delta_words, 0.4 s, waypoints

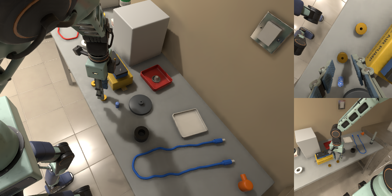R -95 610 439, 0 100 0, 16 0 99, 41. Base. Camera 675, 11 82 56, 99 -14 0

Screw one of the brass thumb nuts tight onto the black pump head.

R down 36 near 2 tipaway 0 B500500500
